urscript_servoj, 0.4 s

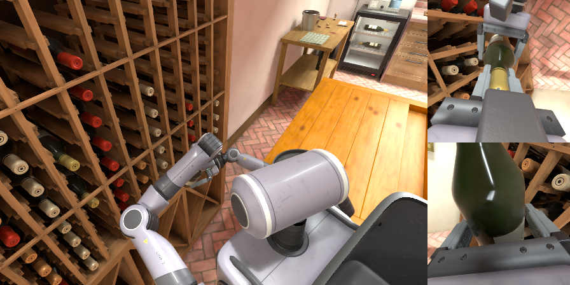R joints 45 27 -39 89 -75 47 -85, 540 -27 995, 26 95 -15, 85 -16 51, 94. L joints 98 4 -69 89 68 -103 -21, 476 -31 1102, 49 -8 -87, -85 16 -50, 31. Torso joints 346. Camera -59 330 1781, 58 -48 -66, -64 -77 0
servoj([0.7835, 0.4769, -0.6893, 1.5511, -1.3028, 0.8178, -1.4803]) # right
rq_move(0) # right
servoj([1.7128, 0.0670, -1.2062, 1.5527, 1.1859, -1.7969, -0.3752]) # left
rq_move(172) # left
set_torso([0.346])

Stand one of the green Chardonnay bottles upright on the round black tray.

servoj([0.7819, 0.4800, -0.6901, 1.5587, -1.3052, 0.8152, -1.4746]) # right
rq_move(90) # right
servoj([1.7174, 0.0734, -1.2064, 1.5789, 1.1675, -1.7937, -0.3604]) # left
rq_move(207) # left
